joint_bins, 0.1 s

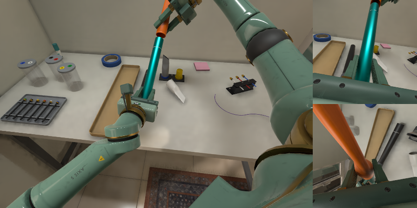R joints 88 57 -42 59 144 -115 55, 618 -419 278, 35 65 -68, -8 -70 -71, 36. L joints 62 -6 -79 90 3 -50 69, 499 -262 139, 61 -77 -19, -78 -62 -5, 31. Torso joints 230. Camera 177 -50 489, 54 -42 -73, -62 -79 0

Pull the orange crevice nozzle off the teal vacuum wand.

129 128 128 127 128 127 128 0 128 128 128 128 128 128 128 0 128
